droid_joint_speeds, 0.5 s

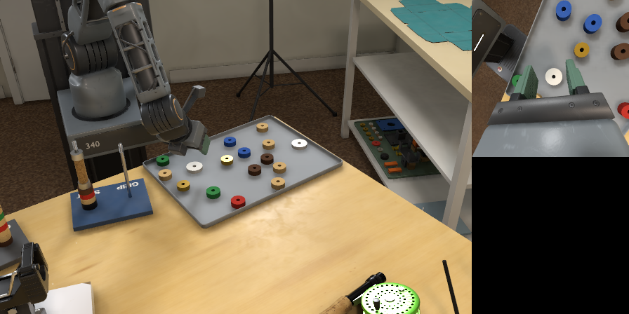R joints -13 31 118 37 62 29, 354 173 73, -48 44 -76, 68 74 0, 51. Torso joints 412. Base. Camera 1396 -92 729, -79 28 -55, 36 93 -4

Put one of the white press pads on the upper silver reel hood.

[0.00, 0.11, -0.02, 0.03, -0.07, -0.06, 0.46, 0.000, 0.000, 0.000, 0.000]
